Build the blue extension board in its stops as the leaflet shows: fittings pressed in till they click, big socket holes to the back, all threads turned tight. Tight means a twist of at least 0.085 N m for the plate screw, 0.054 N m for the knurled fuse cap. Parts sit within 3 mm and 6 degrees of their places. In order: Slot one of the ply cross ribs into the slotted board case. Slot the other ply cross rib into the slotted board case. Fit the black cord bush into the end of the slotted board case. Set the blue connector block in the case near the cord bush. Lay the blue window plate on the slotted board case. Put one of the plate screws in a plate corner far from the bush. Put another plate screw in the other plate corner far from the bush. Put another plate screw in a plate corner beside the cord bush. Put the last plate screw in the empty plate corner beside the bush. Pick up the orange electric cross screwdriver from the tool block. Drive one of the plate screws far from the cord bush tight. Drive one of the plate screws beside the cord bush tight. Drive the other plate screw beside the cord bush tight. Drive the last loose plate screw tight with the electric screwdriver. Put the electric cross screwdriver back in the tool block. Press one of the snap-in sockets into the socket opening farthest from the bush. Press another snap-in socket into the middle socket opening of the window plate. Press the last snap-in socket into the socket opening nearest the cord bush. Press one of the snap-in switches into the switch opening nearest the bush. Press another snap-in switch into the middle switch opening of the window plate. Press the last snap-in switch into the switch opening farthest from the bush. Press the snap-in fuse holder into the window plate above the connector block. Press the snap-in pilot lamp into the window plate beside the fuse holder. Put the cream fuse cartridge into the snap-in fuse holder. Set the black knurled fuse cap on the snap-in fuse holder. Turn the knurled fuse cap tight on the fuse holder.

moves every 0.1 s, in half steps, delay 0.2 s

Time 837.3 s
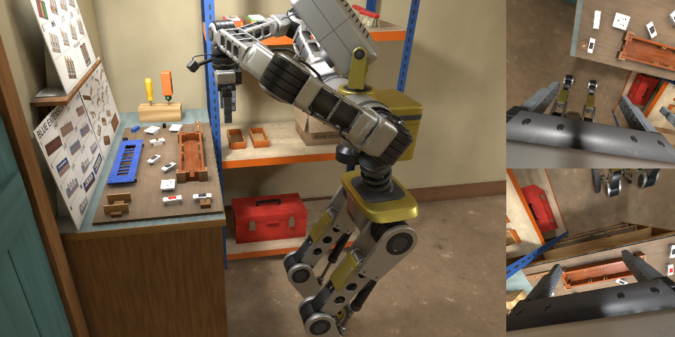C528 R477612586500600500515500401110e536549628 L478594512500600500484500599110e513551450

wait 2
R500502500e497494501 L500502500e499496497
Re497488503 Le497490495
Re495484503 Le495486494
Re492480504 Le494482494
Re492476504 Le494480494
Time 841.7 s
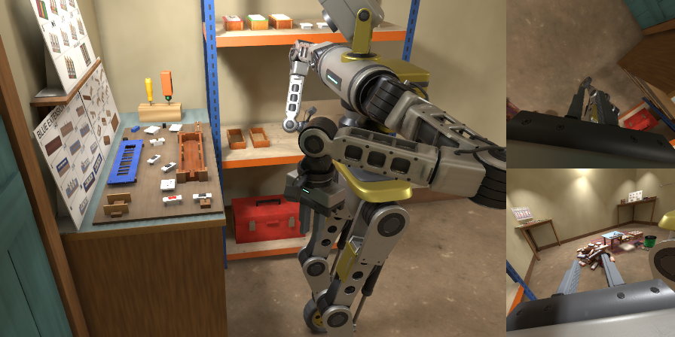C528 R590651604597509476477495403040e547578644 L528623410500600501434499575022e594576389

R592538468510492469500 L544528405498484499500
R591538464509492471500 L543526404498486499500e535520521
R588540460508492473500 L543526404500486500500
R587540458508490473500 L543526404500484500500
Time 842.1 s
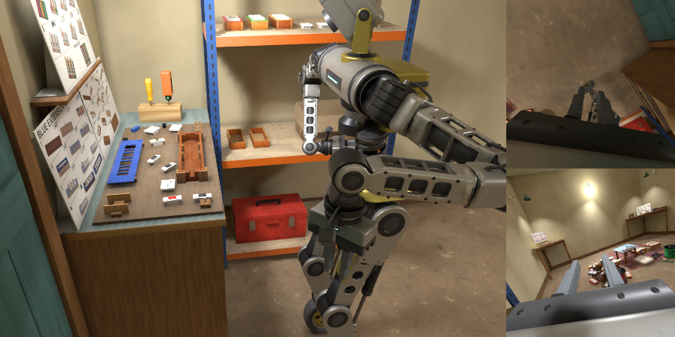C528 R610659598598487483483507402040e556599639 L537629389500600501426500567022e608582395

R585542455508490473500 L545526403498484499500e514504509
R581542454508490473500 L544526405498486499500e503504503
R579540454508492475500 L544528407498486499500e498502499
R575540454509492478500 L539526408497486501500e493498496
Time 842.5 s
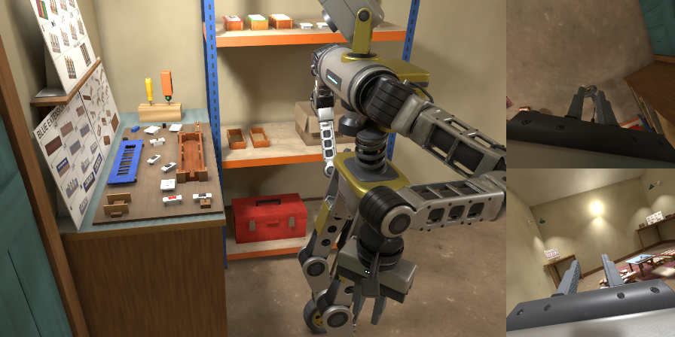C528 R629668588594467488493516402040e567618626 L547635369500600501418499558022e613585398

R562534463508492482500 L539526409498486499500e484498491
R546526473504494487500 L538524411498486499500e477494487
R526514485502496492500 L532520426498488499500e477492487
L523514446498490499500e479494487
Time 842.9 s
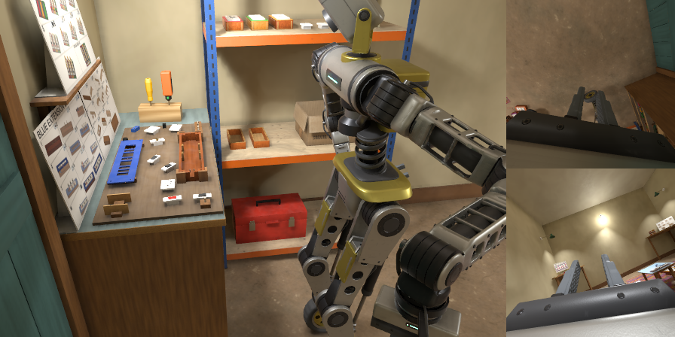C528 R644676580587452491502522402040e577633604 L557641349500600501413500549022e611585397

L510506469
hold
L498498499499500502500
hold
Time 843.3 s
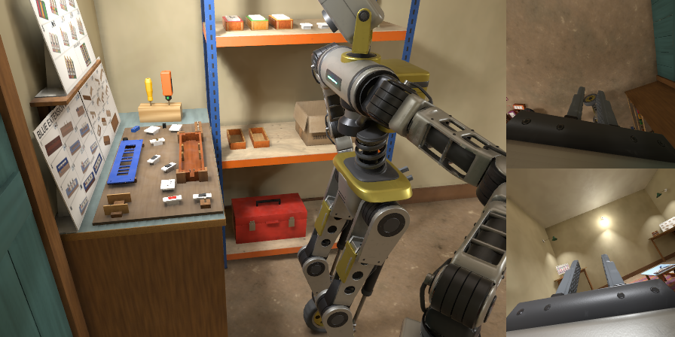C528 R646677578587451492503522403040e579636597 L561644339500600500410500544022e607584395

L500500500
B500500497
B500500492
B500500485
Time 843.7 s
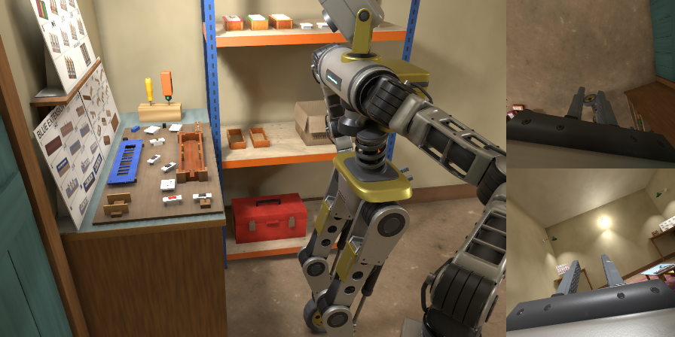C528 R646677578587451491503522403040e579636597 L561644339500600500410499544022e607584395

B500500478
L497500501 B500500471
B500500465
B500500459
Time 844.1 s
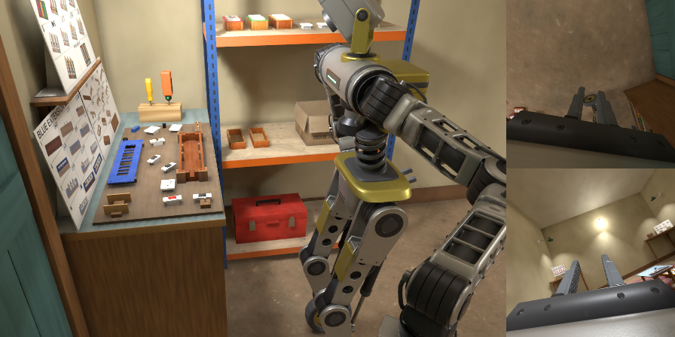C528 R649677575586451487498522403040e582636597 L552644340500600500413500549022e602584394

R501500498 L498500499 B500500454
B500500448
B500500443
R500500500500502500500 B500500438
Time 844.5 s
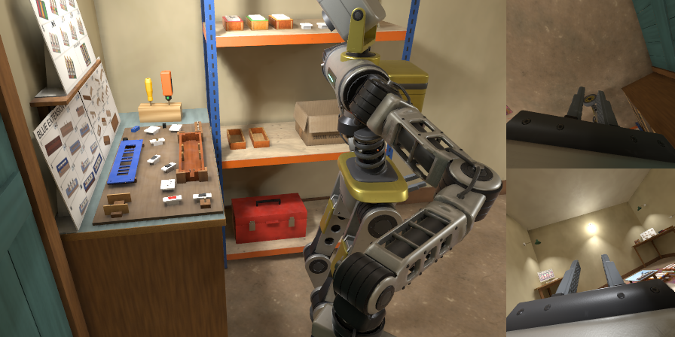C528 R656677565584451476485522404040e591636596 L529644345500600500420500559022e587583392

B500500434
L499500502 B500500430
B500500426
B500500423
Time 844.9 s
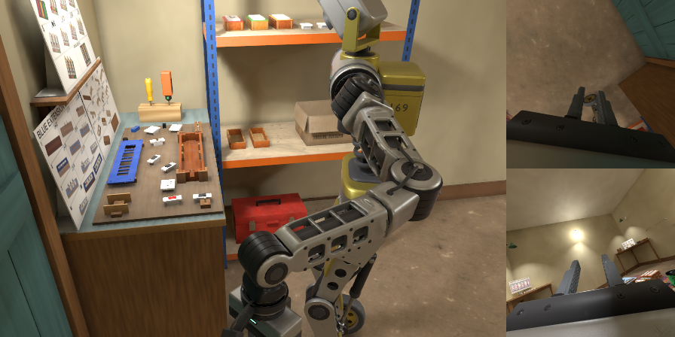C528 R664677549577451460466522408040e606636592 L497644358500600500432500574022e563583393

B500500420
B500500418
B500500417
L498500499500502500500 B500500416
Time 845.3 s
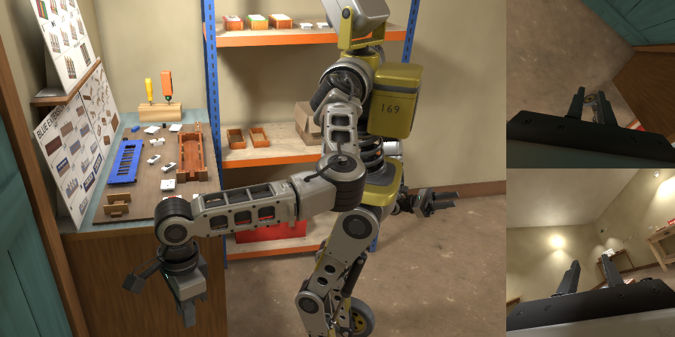C528 R669677529566451443446522419040e622636584 L462644382500600500452500588022e535583400

B500500415
B500500415
B500500416
B500500417
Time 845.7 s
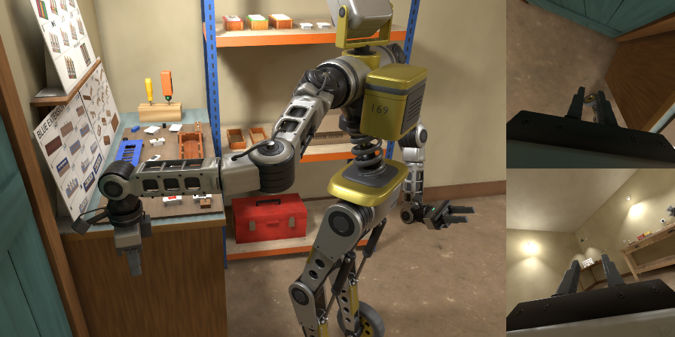C528 R669677505549451428427522435040e638636571 L431644416500600500476500597022e506583415

B500500418
B500500420
B500500423
B500500426
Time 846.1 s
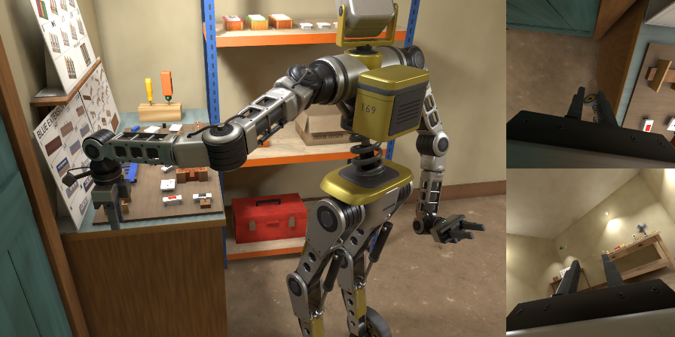C528 R663677483529451418413522455040e649636554 L410644457500600500501500600022e483583436

B500500429
B500500433
B500500438
L501500498 B500500443
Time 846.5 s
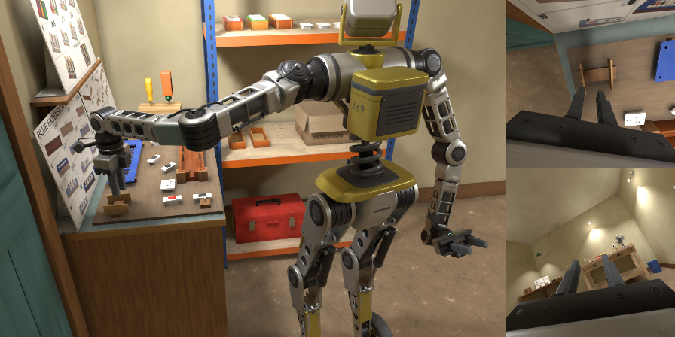C528 R653677466511451414406522476040e656636538 L401644495500600500523500597022e467583460

B500500448
B500500453
B500500459
L501500498500498500500 B500500465
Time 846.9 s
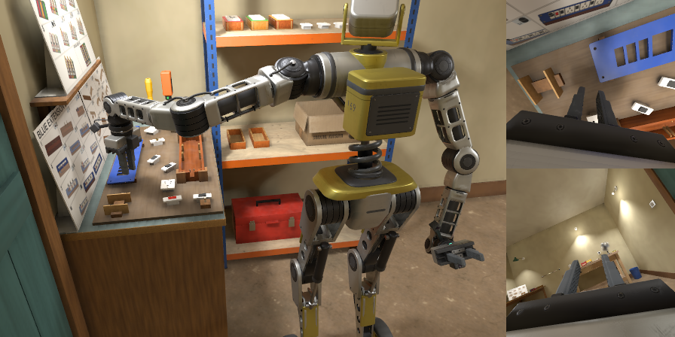C528 R643677454496451413403522492040e658636524 L400644525500600500539500592022e458583481

B500500471
B500500477
R502500501 B500500484
L499500497 B500500491
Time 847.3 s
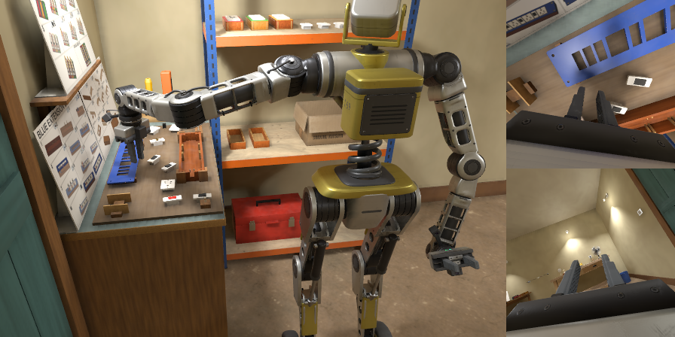C528 R637677448487451414403522502040e658636515 L402644543500600500548500588022e455583494

B501500498
B505500507
B512500519
R499500502500498500500 B520501532
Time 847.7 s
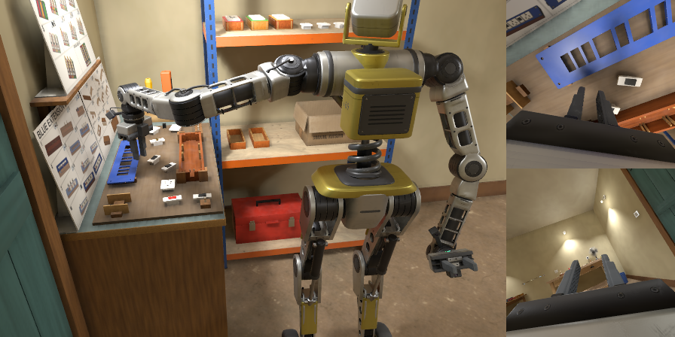C528 R636677447485451414403522504040e658636513 L402644547500600500549500587022e455583498

R501500503 L500500500 B527501544
B533501554
L501500498 B538502562
B542503568
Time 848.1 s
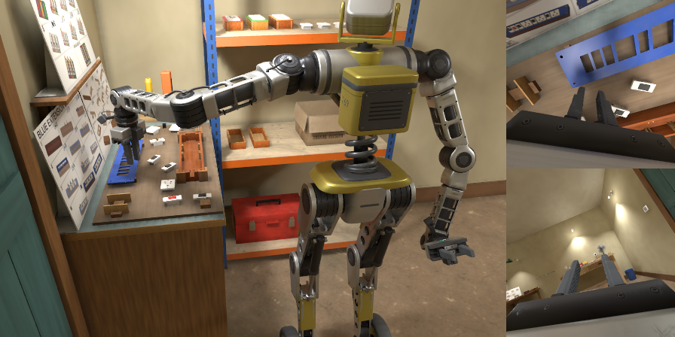C528 R641677463495451413403522493040e657636528 L399644537500600500540500592022e456583495

R499498502 B545503573
B547503576
L501500498 B547503577
B546504576
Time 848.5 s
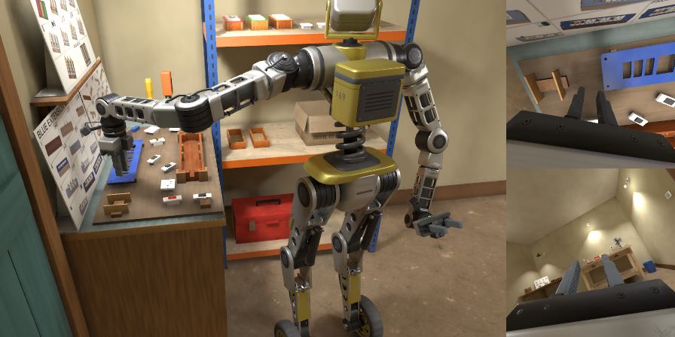C528 R648677496514451414406522472040e651636561 L395644517500600500520500598022e460583488

B545504573
B542503567
L499500502 B537502560
B531501551
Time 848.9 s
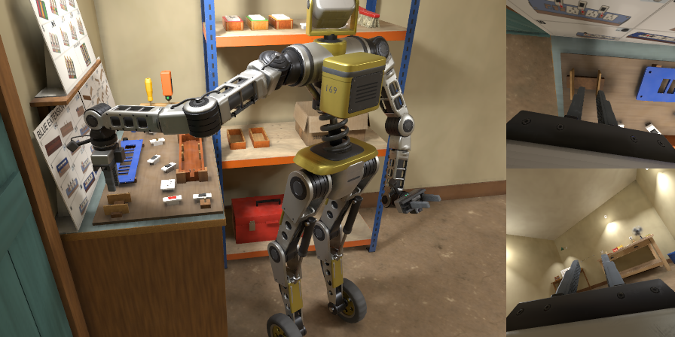C528 R647677531533451419415522452040e635636596 L396644495500600500497500600022e466583481

L500500500 B524501541
R501500498 B518501529
L499500502 B511500517
R499500496 L497500503
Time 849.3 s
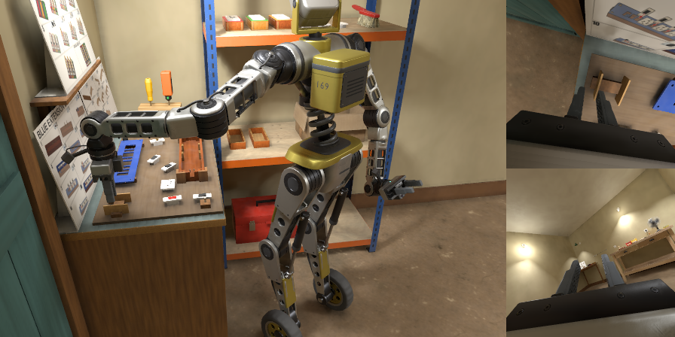C528 R642677554544451425423522440040e619636618 L399644481500600500483500599022e471583477

R501502498
hold
hold
hold
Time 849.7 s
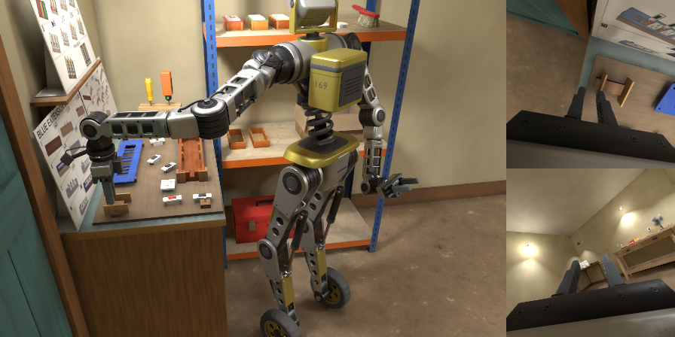C528 R642677556545451426424522439040e616636621 L399644480500600500481500598022e471583477

L499502516500502500500
L497504530500504500500
L494510532500504500500
L497516524500504500500
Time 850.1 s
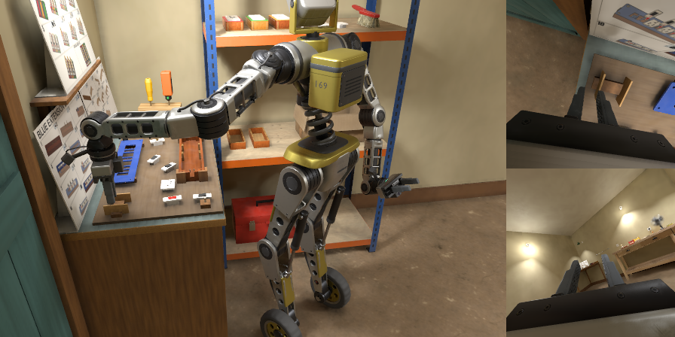C528 R642677556545451426424522439040e616636621 L399644483500600500482500598022e471583477

L500512515
hold
hold
hold
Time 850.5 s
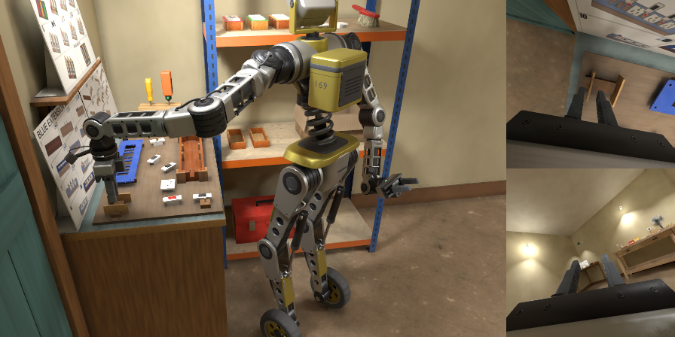C528 R641677556545451426424522439040e616636621 L398646487500600500484500599022e469582478

L500516500
L503532499
L503540499e497508503
L500536500e499508504
L500524500
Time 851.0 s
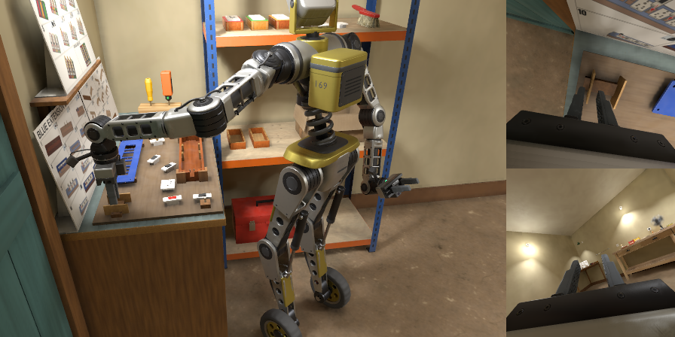C528 R641677556545451426424522439040e616636621 L399650487500600500484500599022e469583478

L500510500
hold
hold
L500500500500500500478
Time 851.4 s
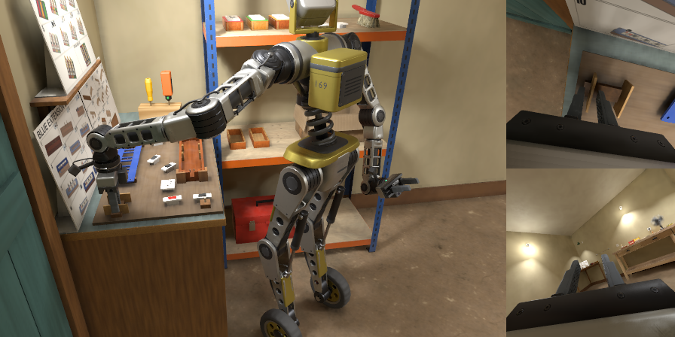C528 R641677556545451426424522439040e616636621 L399655487500600500484500599022e468584479

hold
hold
hold
hold
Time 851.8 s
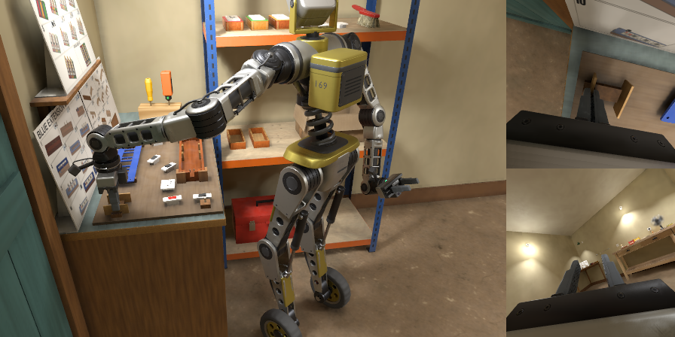C528 R641677556545451426424522439040e616636621 L399655487500600500484500599003e468584479

hold
L500474500
L503448505
L515446532
L530460564e515506492
L540476586499500497500e514508494
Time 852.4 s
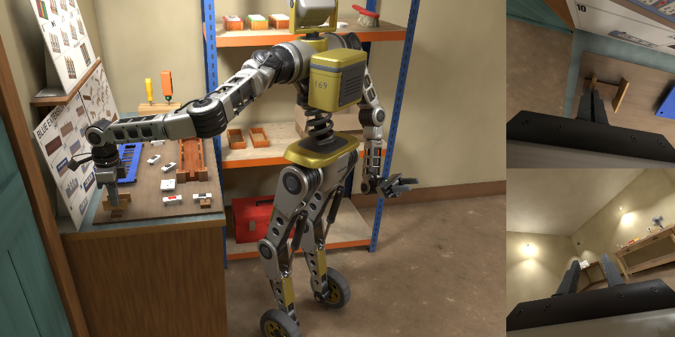C528 R641677556545451426424522439040e616636621 L399650487500600500484500599003e470583478

L546490594501500496500e507506498
L549498597e500500500
L549498599501500496500e492500504
L548498601501500496500e483496507
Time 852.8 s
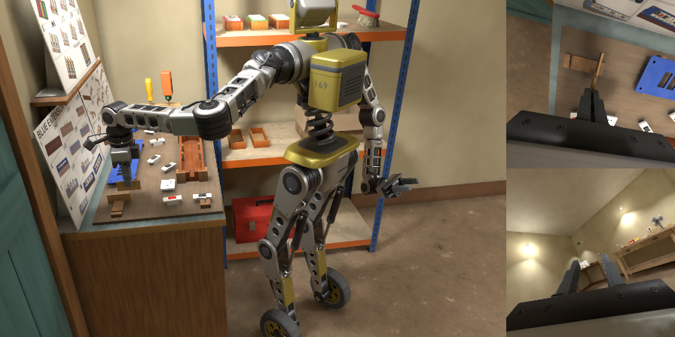C528 R641677556545451426424522439040e616636621 L407644504501600500484501599003e473584476

L548498601e476490511
L549498599501500496500
L547496598
R500500500 L549498599e447458528
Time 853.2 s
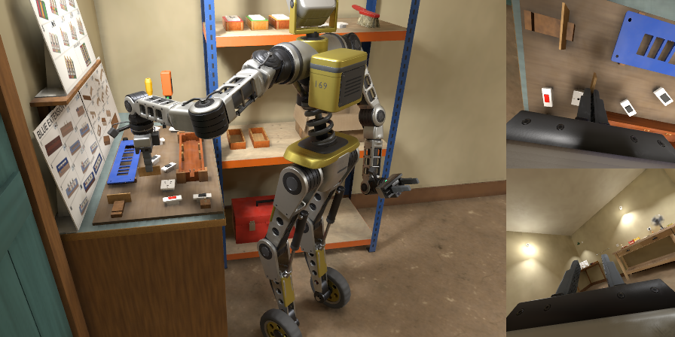C528 R641677556545451426424522439040e616636621 L417643525503600500484501599003e470583478

L548498601503500497500e439456540
L548498601
L547496598501500496500
L547498597
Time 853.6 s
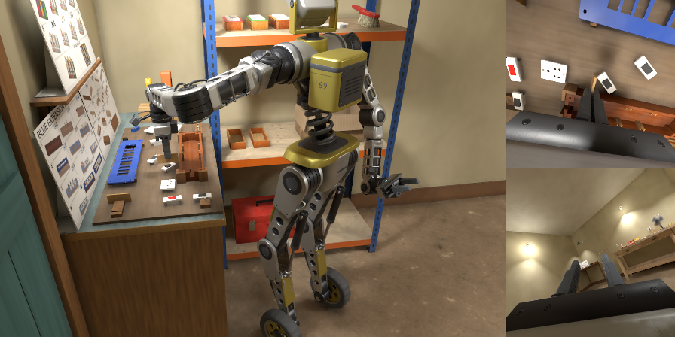C528 R641677556545451426424522439040e616636621 L428643547504600500484501599003e458575484

L544500593
L534510571503500499500
L520518542
L507514517
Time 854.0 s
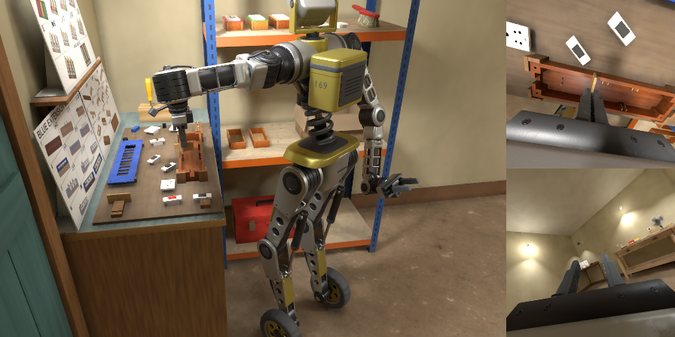C528 R642677556545451426424522439040e616636621 L438642568506600500484501599003e444568499

L501506504501500498500
hold
hold
hold
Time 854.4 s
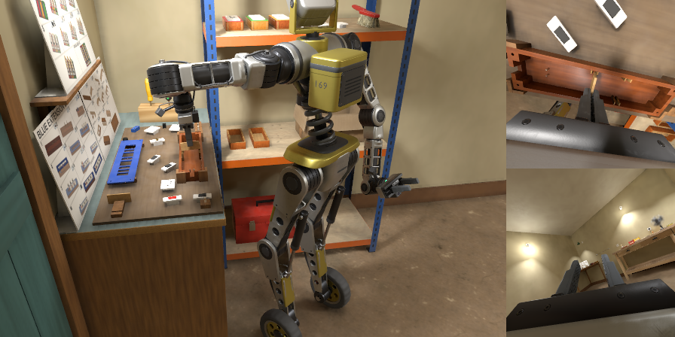C528 R641677556545451426424522439040e616636621 L440645574507600501484500599003e440567505

L500502500
L502506501
L502508501
L500508500
L499506497499500502500
